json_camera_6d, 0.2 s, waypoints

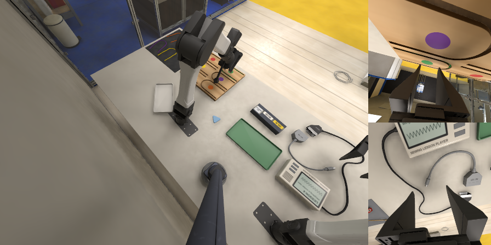R 621 165 480, -1 41 91, -60 -73 32, 75. L 267 -319 795, 53 -8 85, -70 -61 38, 40. Camera 623, 0 -43 -90
{"right": {"position": [0.621, 0.165, 0.480], "rotation": [-0.797, 0.547, -0.257, -0.604, -0.731, 0.318], "gripper": 0.075}, "left": {"position": [0.267, -0.319, 0.795], "rotation": [-0.485, 0.788, 0.380, -0.697, -0.611, 0.376], "gripper": 0.040}}

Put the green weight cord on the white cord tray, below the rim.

{"right": {"position": [0.621, 0.165, 0.480], "rotation": [-0.797, 0.547, -0.257, -0.604, -0.731, 0.318], "gripper": 0.075}, "left": {"position": [0.263, -0.314, 0.803], "rotation": [-0.491, 0.776, 0.397, -0.697, -0.623, 0.355], "gripper": 0.040}}
